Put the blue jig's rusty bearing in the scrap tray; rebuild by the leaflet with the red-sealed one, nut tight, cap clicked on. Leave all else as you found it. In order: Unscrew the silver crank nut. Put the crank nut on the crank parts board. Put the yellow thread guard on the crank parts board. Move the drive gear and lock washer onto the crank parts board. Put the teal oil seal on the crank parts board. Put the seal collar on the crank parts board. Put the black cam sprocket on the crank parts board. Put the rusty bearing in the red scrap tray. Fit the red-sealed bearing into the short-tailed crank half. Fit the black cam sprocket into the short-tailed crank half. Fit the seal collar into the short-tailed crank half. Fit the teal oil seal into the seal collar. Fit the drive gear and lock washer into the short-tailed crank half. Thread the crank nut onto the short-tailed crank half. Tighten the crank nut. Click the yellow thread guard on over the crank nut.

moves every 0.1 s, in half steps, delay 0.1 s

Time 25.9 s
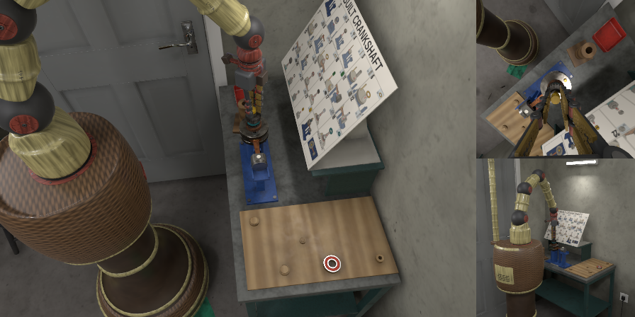C555 R498708443500600500534500594021e433560415

R497496497501388502500
R497496497500388500500
R499496498500388500500
R499496498501388502500
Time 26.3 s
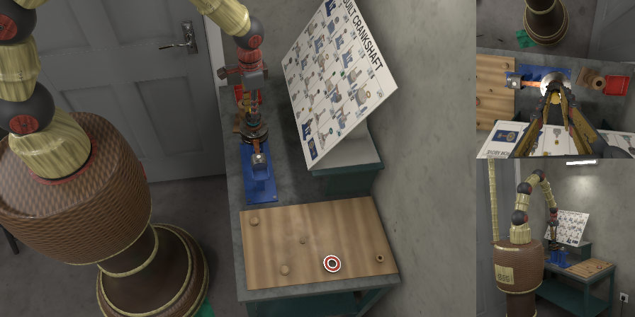C555 R498708443501600500456501590021e433560415

R499496498501388502500
R497496497501388502500
R497496497500388500500
R497496497501388502500
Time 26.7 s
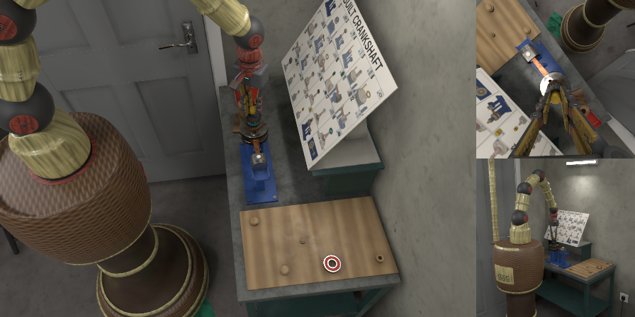C555 R498708443500600500408500540021e433560415

R497496497501388502500
R497496497501388502500
R497496497500388500500
R497496497500386500500
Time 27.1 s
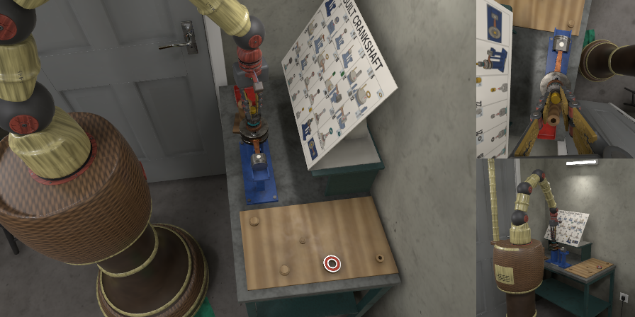C555 R498708443500600500412500452021e433560415

R499496498500386500500
R499496498501388502500
R497496497501388502500
R497496497501388502500
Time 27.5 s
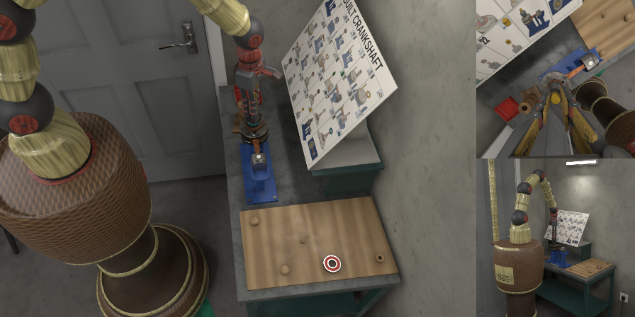C555 R498708443500600500474500403021e433560415

R497496497500396500500
R497496497500432500500
hold
Re519502508
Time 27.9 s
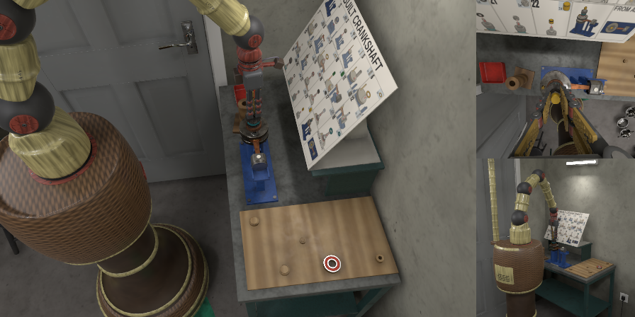C555 R498708443501600500523500403021e433560415

hold
hold
R497496497500500500510
hold
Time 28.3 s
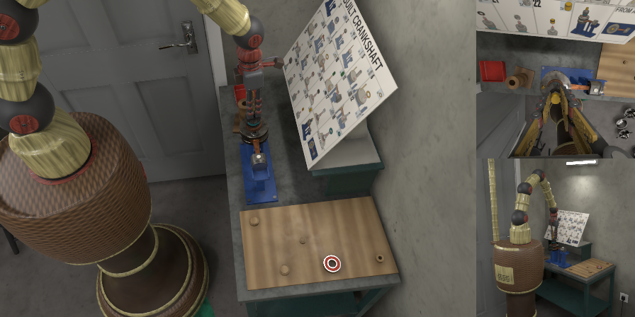C555 R498708443501600500524500403021e433560415

hold
hold
hold
R502498499
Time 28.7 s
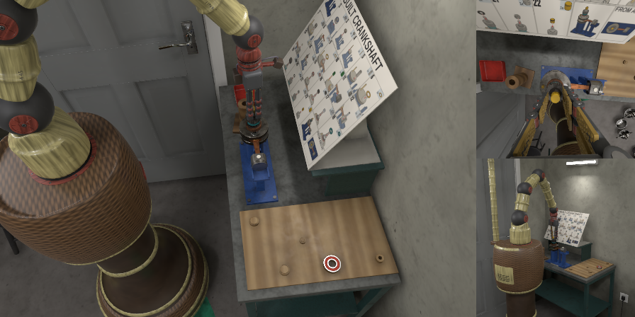C555 R498708442501600500524500403032e433560415

R502498499500508500500
R499498498500544500500
R497496497500584500500
R497496497500608500500
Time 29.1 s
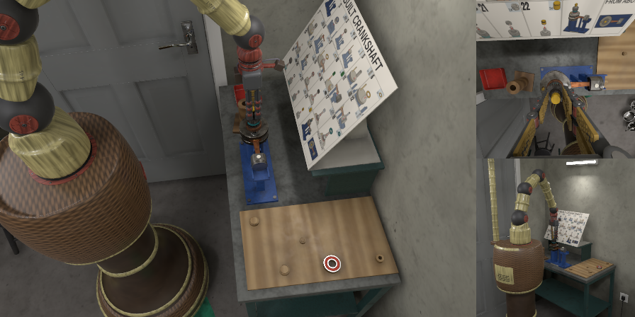C555 R498708443500600500494500400031e433560415

R499496496500612500500
R499498498500612500500
R499498498499612498500
R499496498499612498500
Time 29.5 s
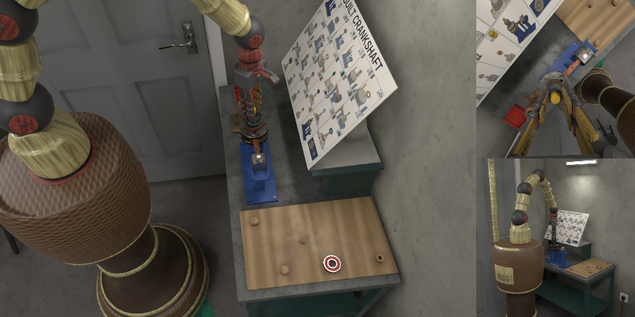C555 R498708443500600500430500428031e433560415

R497496497500612500500
R497496497500612500500
R499498496500612500500
R500498497499612498500
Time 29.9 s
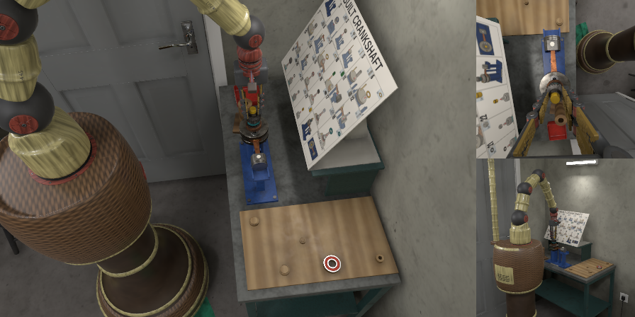C555 R498708443500600500401500510031e433560415

R499498498499612498500
R499496498500612500500
R497496497500612500500
R499496496500612500500
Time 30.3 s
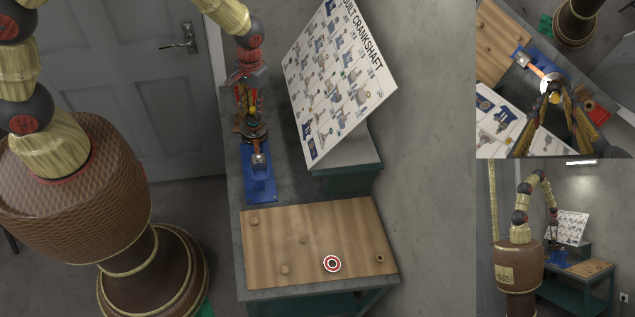C555 R498708443500600500431500572032e433560415

R497496497499612498500
R499496498499612498500
R499498498500612500500
R499498498502612499500
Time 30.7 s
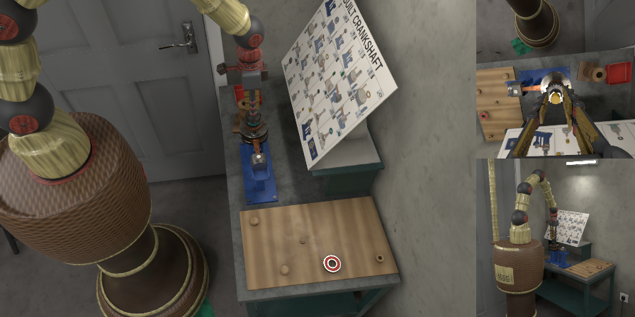C555 R498708443500600499504501600031e433560415

R499496496500612500500
R497496497499612498500
R499496498499612498500
R497498497500612500500
